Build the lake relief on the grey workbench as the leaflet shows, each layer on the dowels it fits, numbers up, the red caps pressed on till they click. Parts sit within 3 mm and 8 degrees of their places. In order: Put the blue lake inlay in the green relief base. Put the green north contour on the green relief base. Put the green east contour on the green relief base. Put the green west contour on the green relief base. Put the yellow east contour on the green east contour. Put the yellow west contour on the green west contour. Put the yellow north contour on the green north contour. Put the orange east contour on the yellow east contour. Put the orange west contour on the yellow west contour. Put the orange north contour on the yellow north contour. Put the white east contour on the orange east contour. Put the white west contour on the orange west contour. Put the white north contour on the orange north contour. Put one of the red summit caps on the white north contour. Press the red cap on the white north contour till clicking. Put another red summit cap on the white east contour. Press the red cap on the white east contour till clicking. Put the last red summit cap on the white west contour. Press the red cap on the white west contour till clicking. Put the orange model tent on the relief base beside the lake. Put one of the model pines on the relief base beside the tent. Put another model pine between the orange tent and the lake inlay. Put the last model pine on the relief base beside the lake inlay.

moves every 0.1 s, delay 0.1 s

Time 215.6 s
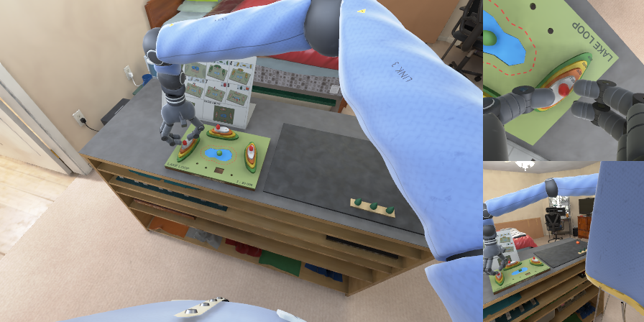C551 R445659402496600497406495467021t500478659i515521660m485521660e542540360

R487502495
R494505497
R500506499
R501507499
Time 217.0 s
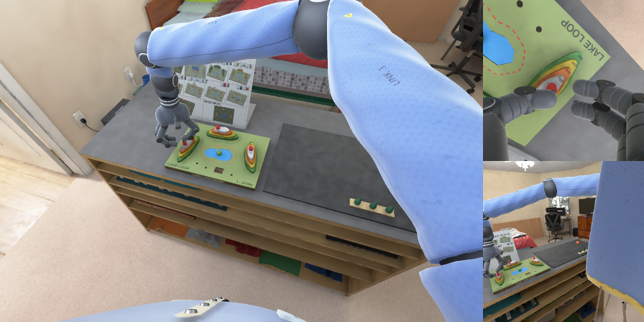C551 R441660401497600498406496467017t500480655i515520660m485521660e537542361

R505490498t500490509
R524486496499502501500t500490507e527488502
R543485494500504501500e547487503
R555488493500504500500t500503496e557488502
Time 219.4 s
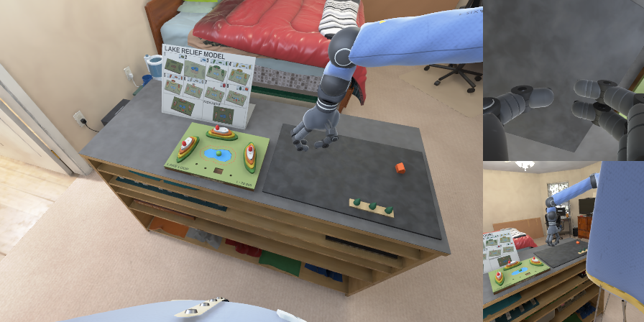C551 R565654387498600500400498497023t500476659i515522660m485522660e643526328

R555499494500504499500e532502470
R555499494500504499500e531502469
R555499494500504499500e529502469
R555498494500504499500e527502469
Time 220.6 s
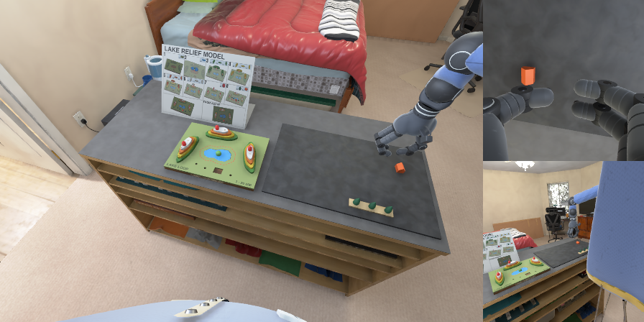C551 R636656379499600500401499516023t500476659i515522660m485522660e676530288

R541520495501504499500e508512488
R525521496
R510517498
R500508500
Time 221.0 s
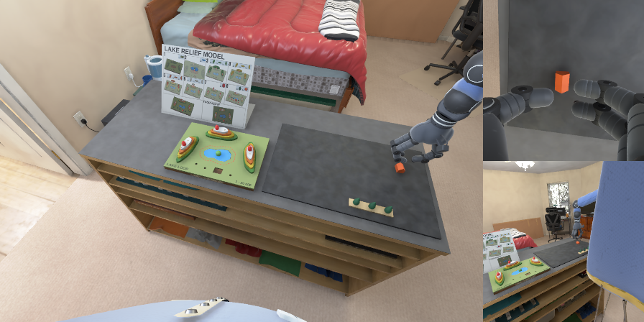C551 R651664378499600500402499520023t500476659i515522660m485522660e680534283

R498502499
hold
hold
hold
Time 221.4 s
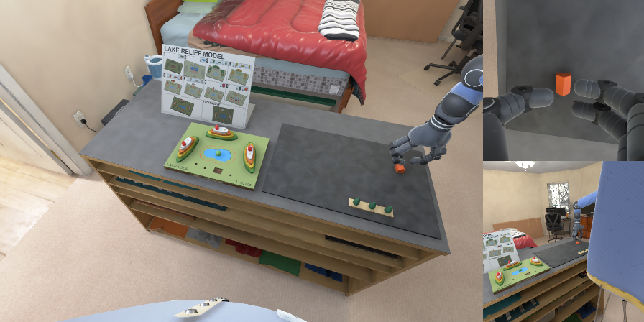C551 R651666378500600500402500520023t500476659i515522660m485522660e680535283

hold
R498498500
R497497500
hold
hold
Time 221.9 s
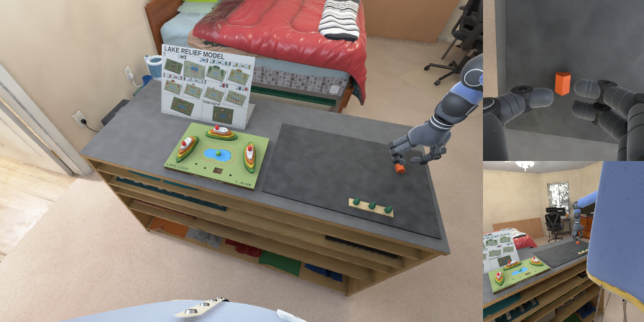C551 R651666378500600500402500520023t500476659i515522660m485522660e680535283

hold
R500505499
R500512499
R499517499499501500500
R499517499
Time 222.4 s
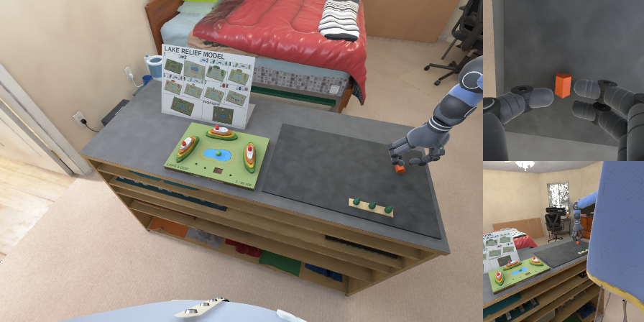C551 R651667378500600500402500520023t500476659i515522660m485522660e680537284

R499514499500500500500
R499509499
hold
hold
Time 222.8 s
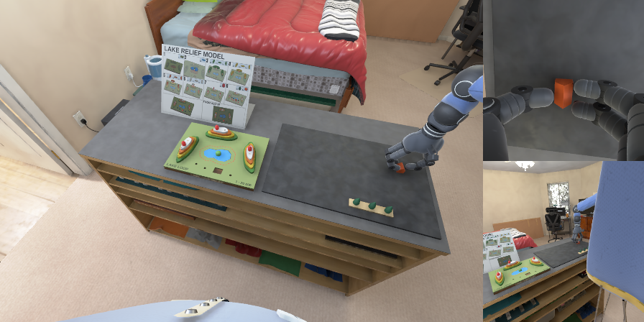C551 R651675378500600499402500520023t500476659i515522660m485522660e679540285

hold
Rt500508499i500495500m500495500
Rt500509499
Rt500504499
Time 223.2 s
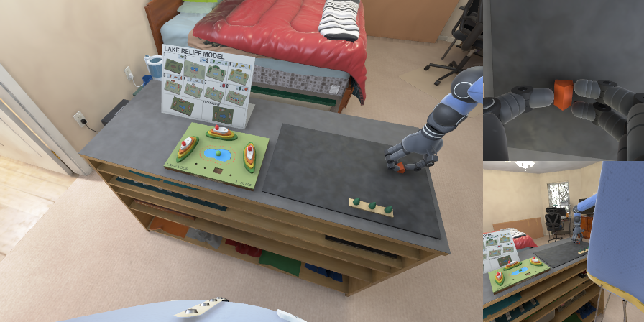C551 R651675378500600499402500520021t500478659i515521660m485521660e679540285

Rt500499499i500499499m500499499
Rt500501497i500497498m500497498
Rt500505496i500495497m500495497
Rt500507497
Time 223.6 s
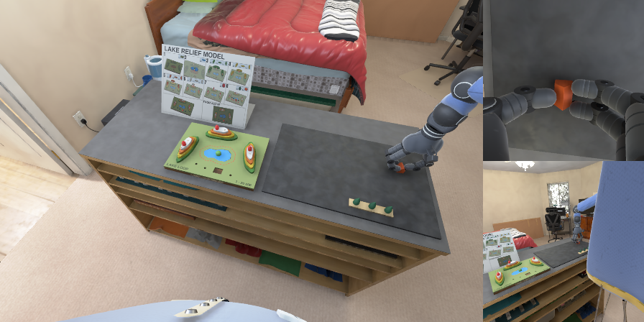C551 R651675378500600499402500520017t500479658i515519660m485519660e679540285

Rt500507497i500495498m500494498
hold
Rt500507496i500494498
hold
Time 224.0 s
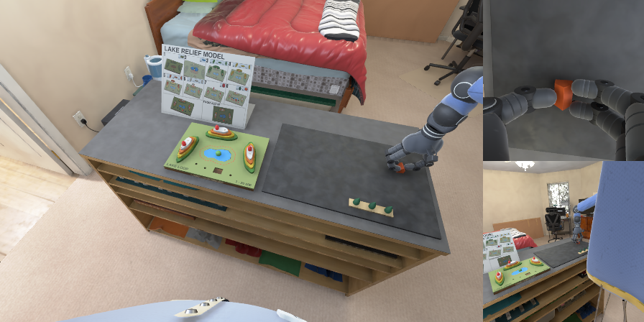C551 R651675378500600499402500520016t500480659i515519660m485519660e679540285

hold
R498491499
R496482499500499500500e499491500
R486470499500495500500
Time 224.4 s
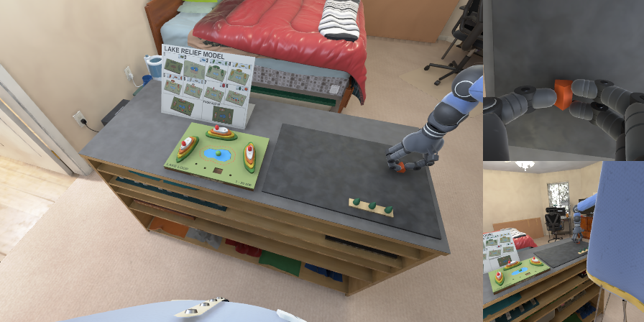C551 R651673378500600500402500520016t500480659i515519660m485519660e679540285

R474463499500491500500
R460467499500488500500
R450476499500487499500e489487517
R443487499499486499500e486490523
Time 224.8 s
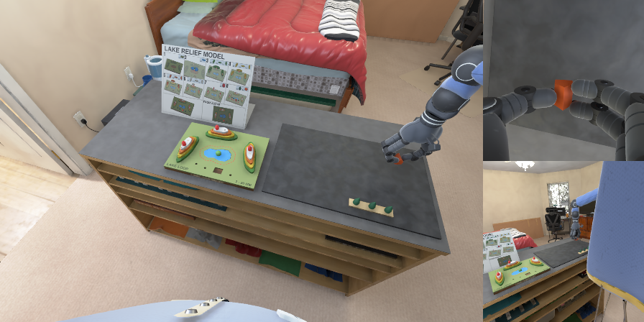C551 R639661378500600500400500506016t500480659i515519660m485519660e678533285

R441492499499486500500e484494526
R441497498499487501500e483498527
R442498498500487501500e482498527
R442499498500487500500e480499529
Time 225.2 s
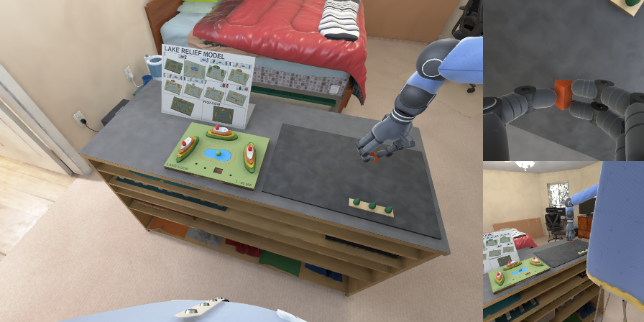C551 R614658378501600500401500487016t500480659i515519660m485519660e672529295

R442498498500487500500e478499530
R441498498500487501500e475498531
R441499499500487501500
R441499498500487501500
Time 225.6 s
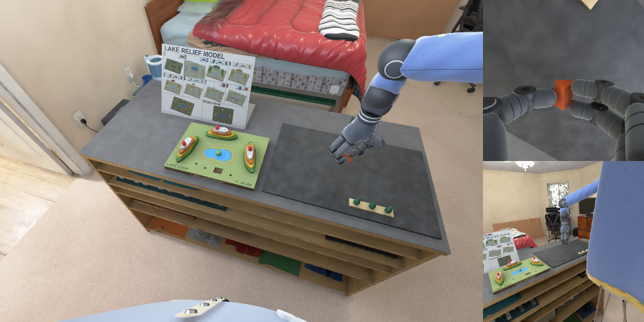C551 R590658377501600500405501468016t500480659i515519660m485519660e662527309

R442498498500487500500
R442499498500487500500e466499533
R442499498500487501500e465497531
R442498498500487501500
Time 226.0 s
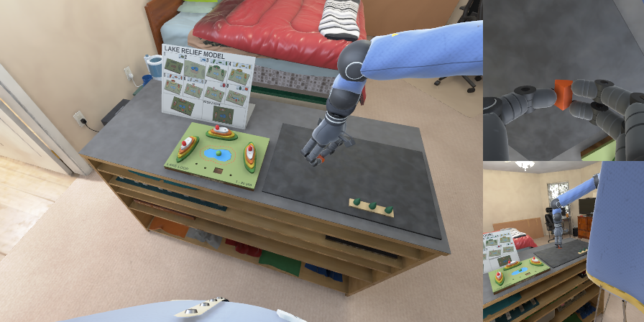C551 R566658377501600500413501450016t500480659i515519660m485519660e649526323

R442498498500487501500
R442499498500487500500
R442499498500487500500e456502529
R441499498500487501500e454501527
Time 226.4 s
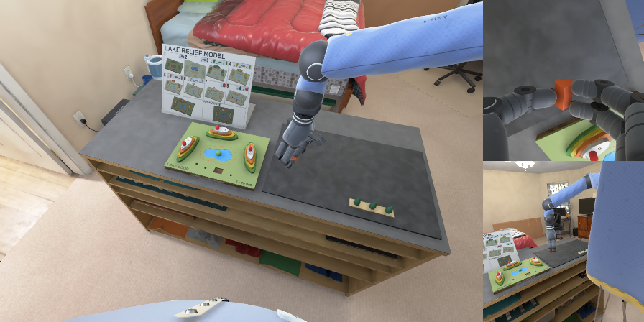C551 R542658377501600500425500434016t500480659i515519660m485519660e632526336

R441499498500487501500e454502525
R442499498500486501500e453503523
R442499498500486501500e452502521
R442499498500487501500
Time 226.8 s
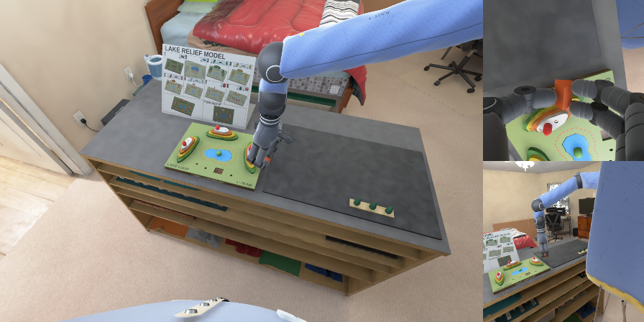C551 R518658377500600499439500421016t500480659i515519660m485519660e613526347

R442500498501487500500
R442503499501487500500
R443506498500487501500e448507514
R447514498500488501500
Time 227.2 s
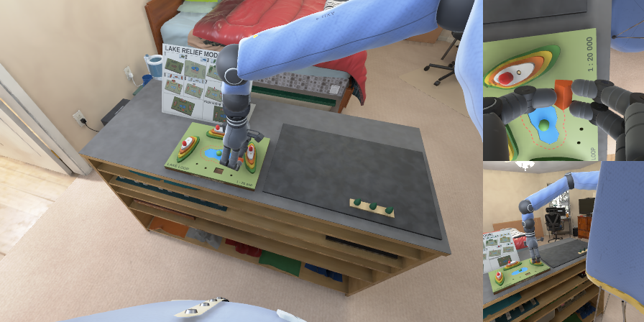C551 R497659377500600500453500412016t500480659i515519660m485519660e591527355

R455521498501489501500
R473523499501492500500
R489518500501495500500
R498510499
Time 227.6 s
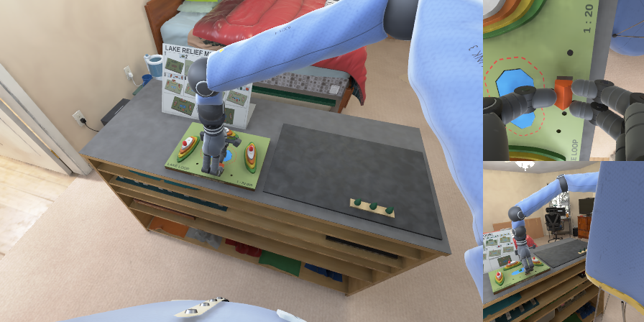C551 R479668376501600500469500405016t500480659i515519660m485519660e574532359

hold
hold
hold
R500499499497500506500
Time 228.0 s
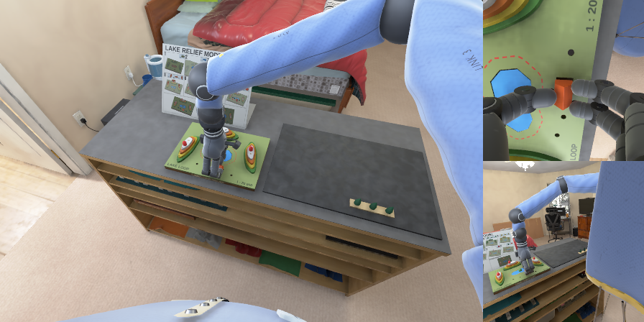C551 R478670376500600500469500405016t500480659i515519660m485519660e572534359

R501500499495500511500
R503501499496500510500
R501503499497500506500
R499502499
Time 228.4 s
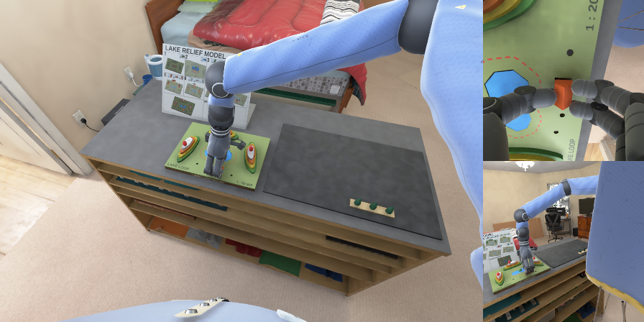C551 R478670376488599495470492405016t500480659i515519660m485519660e582538358

R498501499
R499500500
R502500501
R502499500501500497500t500507497m500493496
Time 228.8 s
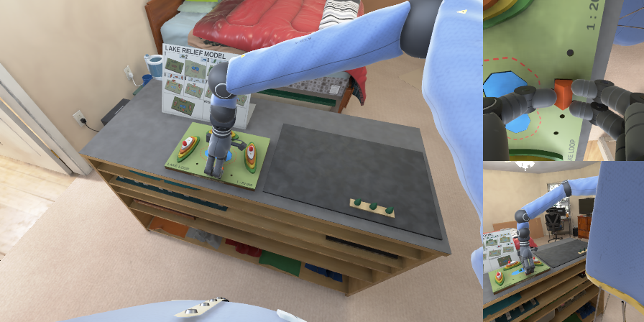C551 R479671376487599494470490405016t500480659i515519660m485519660e585540358

R500499499503500494500
R497500499504500491500
R497501499504500491500e468490504
R498501499503500494500
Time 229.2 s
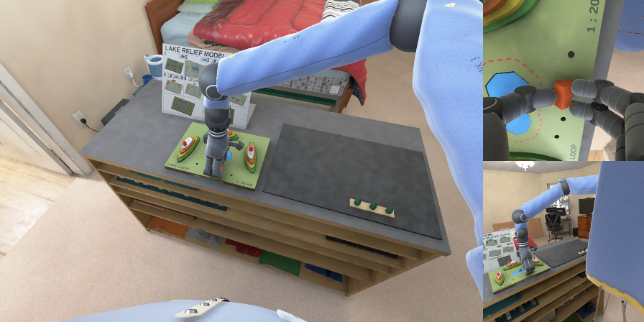C551 R479671376496600498470497405016t500480659i515519660m485519660e578538359

R498501499501500497500
R499502499
R499502499
hold
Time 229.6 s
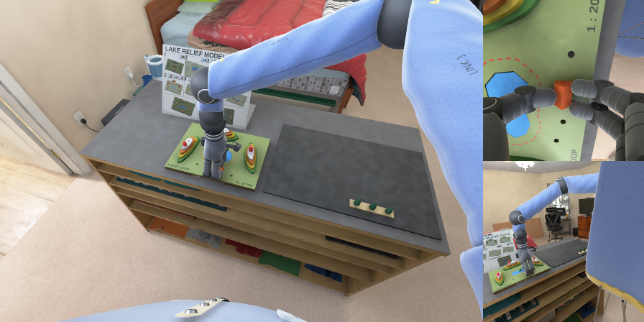C551 R479673376500600499470499405016t500480659i515518660m485519660e573536360

hold
Rt500505498i500495498m500495498
Rt500502499i500498499m500498499
Rt500499500i500501500m500501500
Rt500498500i500502500m500503500
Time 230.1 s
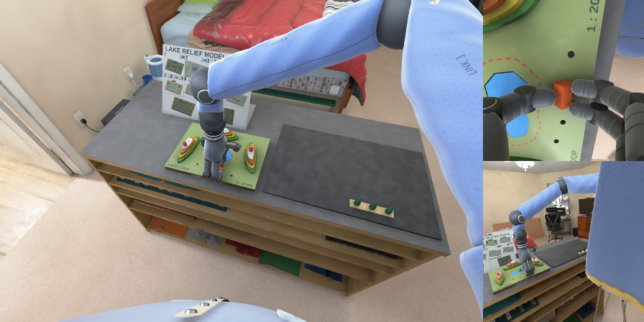C551 R479673376500600499470499405016t500480659i515518660m485518660e572537360

Rt500496500i500504500m500504500
Ri500503500m500503500
Rt500498499m500501500
Rt500500499
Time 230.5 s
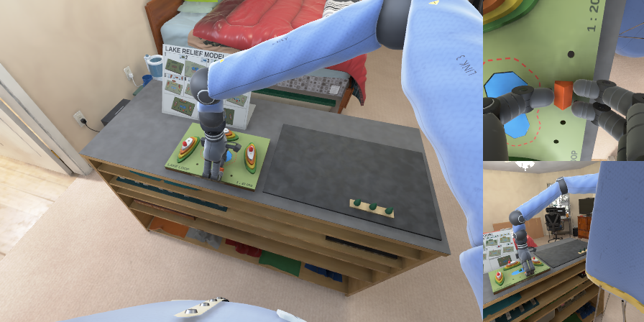C551 R479673376500600499470499405023t500476659i515521660m485522660e572537360

R499498499
R500489499
R503479498
R516471494
R531470490
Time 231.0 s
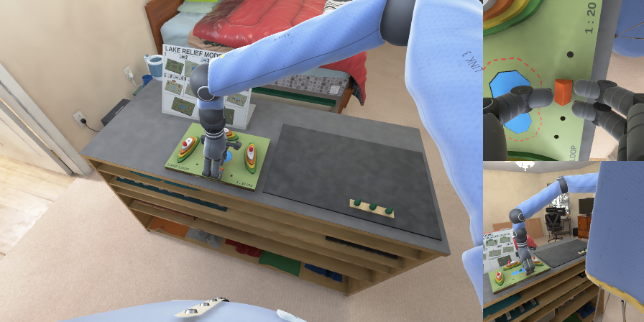C552 R479669376500600499470499405023t500476658i515522660m485522660e574534359

R544476487e544480488
R550484485e548484486
R552492484e549492485
R552496485e551494483
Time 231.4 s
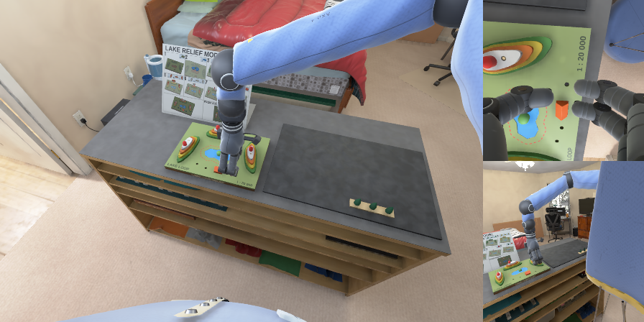C551 R493659372500600500470500405023t500476658i515522660m485522660e591525355

R552499485e548498482
R551499484500501499500e549497480
R551499484e548497478
R552499484e549498475
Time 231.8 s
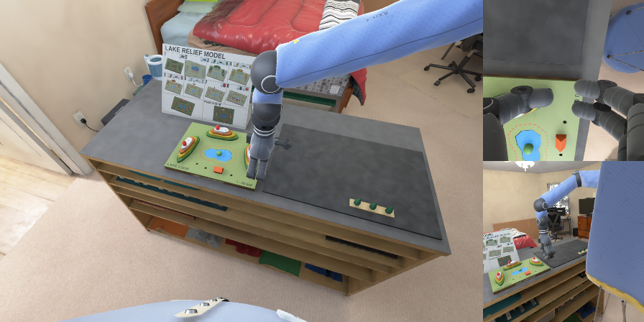C551 R518658364500600500469500405023t500476658i515522660m485522660e612522346

R552498485e550498472
R552499485e549499470
R552499485e547500468
R552499484e547499465
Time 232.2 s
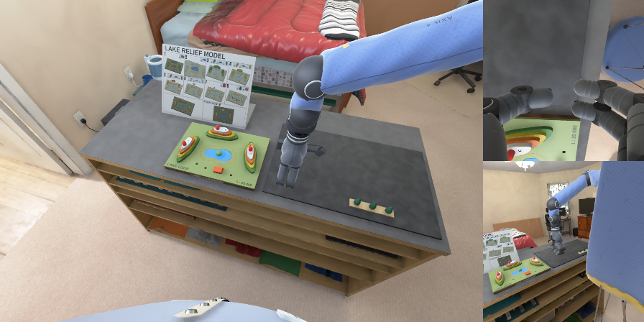C551 R540658358500600500469500405023t500476658i515522660m485522660e632521335

R552499484e545500463
R551499484e546502460
R551499485e544503458
R552499485e541502456
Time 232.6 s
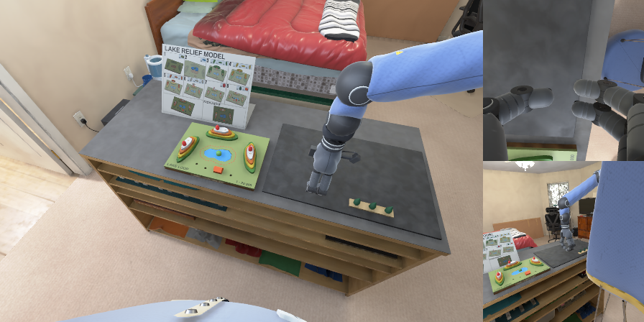C551 R563658351500600500469500405023t500476658i515522660m485522660e652521319

R552499485e539502454
R551498484e539505451
R551498484e536506450
R551499485500501500500e533505448
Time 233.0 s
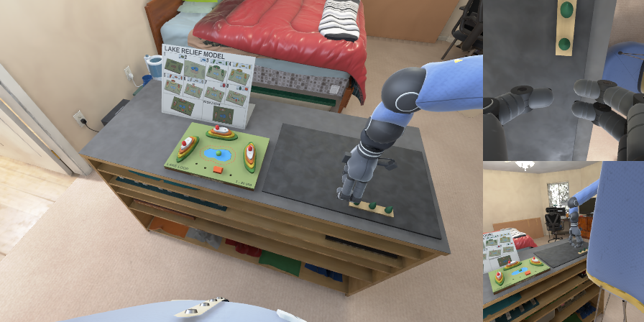C551 R585658345500600500469500405023t500476658i515522660m485522660e668522299

R552501484
R551501485
R549505485e528526447
R544508487e522527455
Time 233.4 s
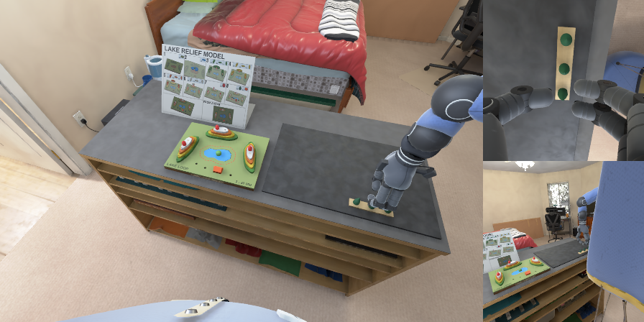C551 R607659339499600500468499405023t500476658i515522660m485522660e681525277

R529512491
R512511497
R502507499
hold
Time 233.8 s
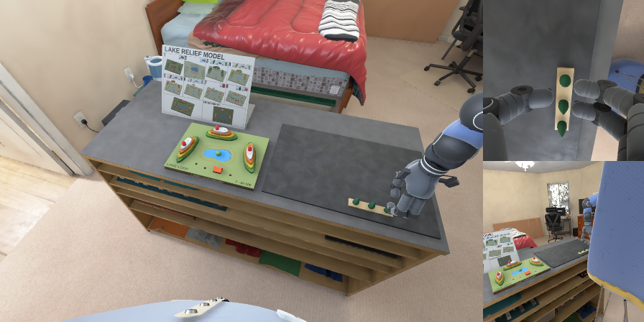C551 R620664335499600499468499405023t500476658i515522660m485522660e687533265

R499499499501500499500
hold
hold
R499505500
